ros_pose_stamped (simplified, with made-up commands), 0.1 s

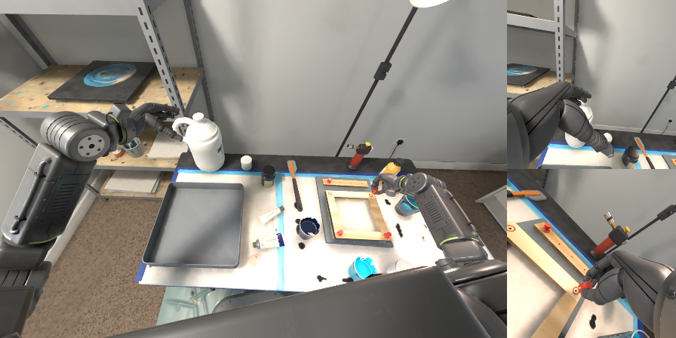R 423 -573 95, -1 0 -100, 99 -13 -1, 8, tips 12 27 104, 20 48 106, 5 48 105, -8 35 47, -18 35 43. L 536 113 439, 16 -76 -63, -99 -12 -11, 81, tips 13 10 103, 18 -89 104, 3 -89 105, -11 -90 102, -24 -88 86. Base. Head -10 53. Camera 120 -9 753, 60 -11 -79, -18 -98 0
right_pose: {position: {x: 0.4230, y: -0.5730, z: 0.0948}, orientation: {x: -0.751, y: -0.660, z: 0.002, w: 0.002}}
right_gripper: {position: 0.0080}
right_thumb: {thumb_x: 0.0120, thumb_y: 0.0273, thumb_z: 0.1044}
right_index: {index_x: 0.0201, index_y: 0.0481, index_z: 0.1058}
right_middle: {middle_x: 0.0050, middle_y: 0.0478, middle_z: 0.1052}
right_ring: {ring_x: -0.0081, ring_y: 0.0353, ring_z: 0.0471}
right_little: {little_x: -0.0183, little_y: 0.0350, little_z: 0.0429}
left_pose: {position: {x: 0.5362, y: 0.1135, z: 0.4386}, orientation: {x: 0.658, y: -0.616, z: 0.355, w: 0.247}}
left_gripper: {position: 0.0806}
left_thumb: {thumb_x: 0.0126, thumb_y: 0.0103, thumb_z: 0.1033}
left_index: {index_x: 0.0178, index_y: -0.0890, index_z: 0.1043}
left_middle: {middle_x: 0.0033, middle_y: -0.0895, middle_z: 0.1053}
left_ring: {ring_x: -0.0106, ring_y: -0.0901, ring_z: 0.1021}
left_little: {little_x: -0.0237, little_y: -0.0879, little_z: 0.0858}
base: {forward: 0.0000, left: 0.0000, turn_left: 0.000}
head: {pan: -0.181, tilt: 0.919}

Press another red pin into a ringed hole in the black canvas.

right_pose: {position: {x: 0.4238, y: -0.5721, z: 0.0891}, orientation: {x: -0.751, y: -0.660, z: 0.002, w: 0.002}}
right_gripper: {position: 0.0000}
right_thumb: {thumb_x: 0.0134, thumb_y: 0.0402, thumb_z: 0.1004}
right_index: {index_x: 0.0185, index_y: 0.0405, index_z: 0.1031}
right_middle: {middle_x: 0.0050, middle_y: 0.0422, middle_z: 0.1022}
right_ring: {ring_x: -0.0081, ring_y: 0.0356, ring_z: 0.0468}
right_little: {little_x: -0.0178, little_y: 0.0342, little_z: 0.0435}
left_pose: {position: {x: 0.5361, y: 0.1135, z: 0.4386}, orientation: {x: 0.658, y: -0.616, z: 0.355, w: 0.247}}
base: {forward: -0.0001, left: -0.0001, turn_left: 0.000}
